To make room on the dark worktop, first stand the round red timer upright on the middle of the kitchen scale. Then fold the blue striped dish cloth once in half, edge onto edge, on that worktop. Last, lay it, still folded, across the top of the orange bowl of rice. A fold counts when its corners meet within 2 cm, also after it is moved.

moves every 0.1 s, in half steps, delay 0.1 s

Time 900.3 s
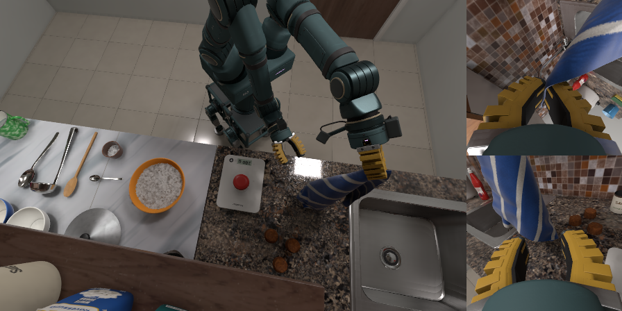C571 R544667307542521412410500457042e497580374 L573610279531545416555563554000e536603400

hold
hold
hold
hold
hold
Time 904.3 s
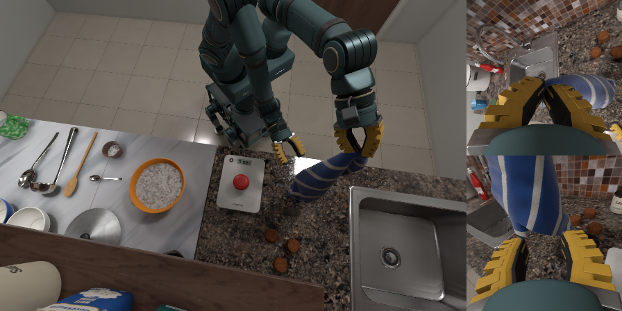C571 R544667307542521412410500457042e497580374 L564605289528561426426563524000e530602402

hold
hold
hold
hold
hold
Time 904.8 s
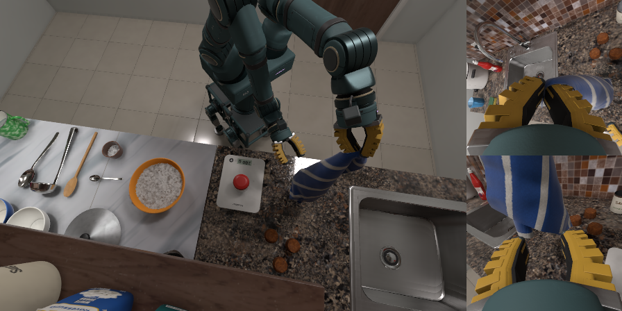C571 R544667307542521412410500457042e497580374 L564605289528562426425562524000e530602402

hold
hold
hold
hold
hold
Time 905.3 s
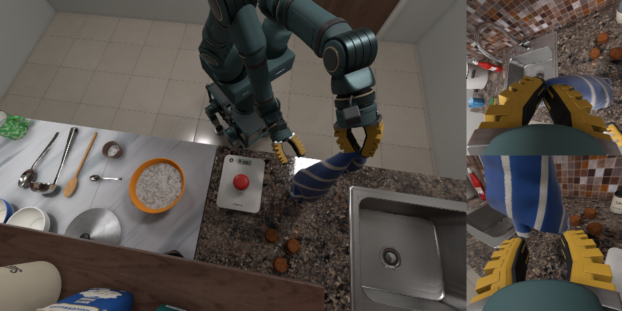C571 R544667307542521412410500457042e497580374 L564605289528562426425562524000e530602402

hold
hold
hold
hold
hold
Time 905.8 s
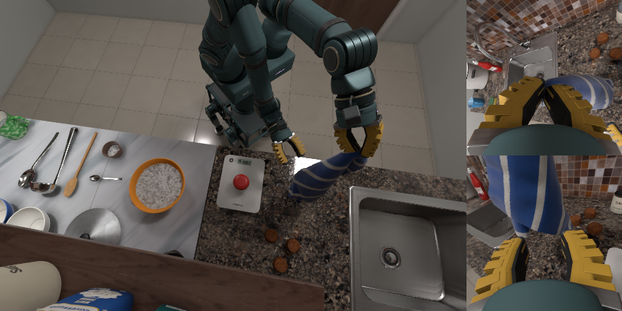C571 R544667307542521412410500457042e497580374 L564605289528562426426562524000e530602402

hold
hold
hold
hold
hold
hold
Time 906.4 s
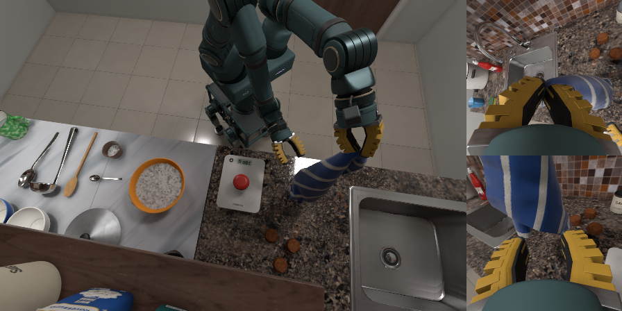C571 R544667307542521412410500457042e497580374 L564605289528562426425562524000e530602402

hold
hold
hold
hold
hold
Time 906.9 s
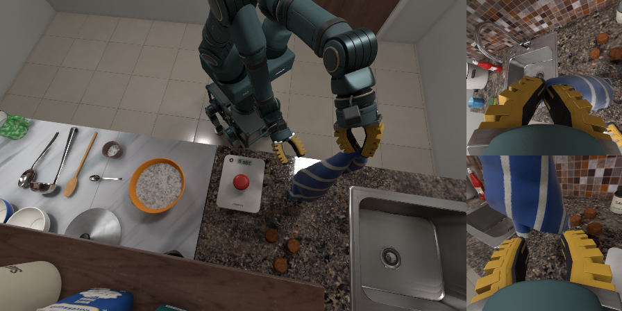C571 R544667307542521412410500457042e497580374 L564605289528562426425562524000e530602402

hold
hold
hold
hold
hold
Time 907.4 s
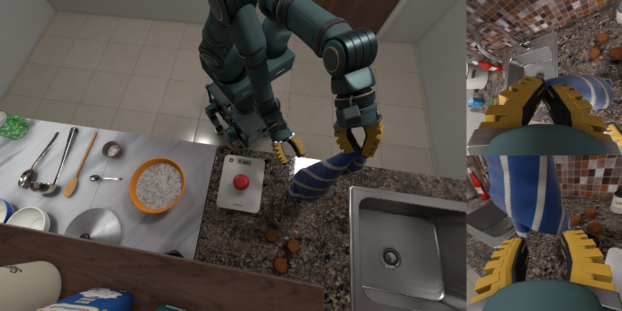C571 R544667307542521412410500457042e497580374 L564605289528562426425562524000e530602402

hold
hold
hold
hold
hold
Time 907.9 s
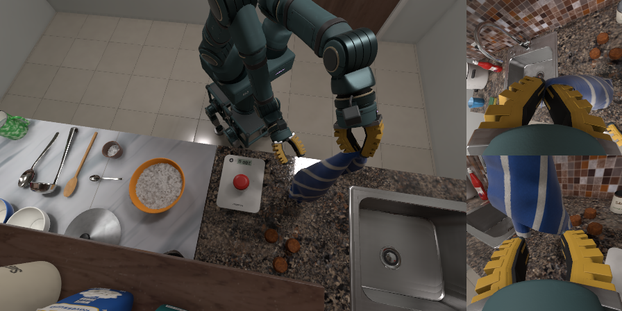C571 R544667307542521412410500457042e497580374 L564605289528562426426562524000e530602402

hold
hold
hold
hold
hold
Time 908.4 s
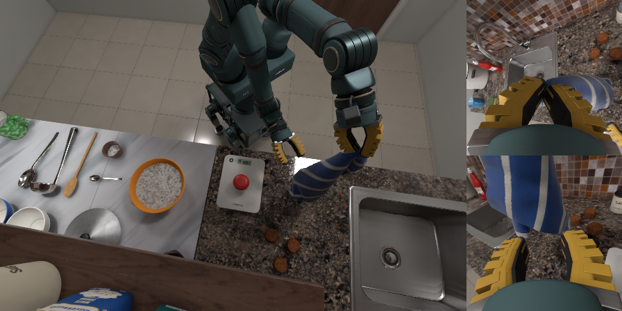C571 R544667307542521412410500457042e497580374 L564605289528562426425562524000e530602402

hold
hold
hold
hold
hold
